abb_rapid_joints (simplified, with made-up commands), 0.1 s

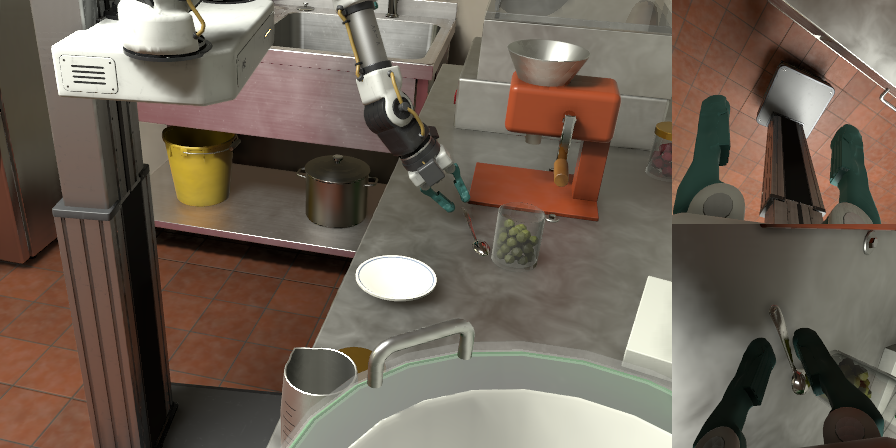R joints -48 74 -31 106 -5 -28 136, 514 -79 969, 64 1 -77, 76 11 64, 14. L joints -5 -6 -25 140 -2 37 -8, 329 271 1223, 14 2 -99, 17 -99 0, 72. Torso joints 889. Camera 411 -1220 1533, -8 87 -48, 99 10 3
T_ROB_R: MoveAbsJ [-48.3,73.6,-31.5,106.0,-5.5,-27.6,135.9], v10, fine, tool0;
T_ROB_R: g_MoveTo 14.2;
T_ROB_L: MoveAbsJ [-5.4,-6.1,-24.6,140.1,-1.9,37.3,-8.1], v10, fine, tool0;
T_ROB_L: g_MoveTo 72.0;
Set_torso [888.6];

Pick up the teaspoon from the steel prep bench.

T_ROB_R: MoveAbsJ [-47.0,75.5,-31.0,103.1,-5.4,-27.0,135.9], v150, fine, tool0;
T_ROB_L: MoveAbsJ [-5.4,-6.0,-24.6,140.0,-1.9,37.3,-8.1], v10, fine, tool0;
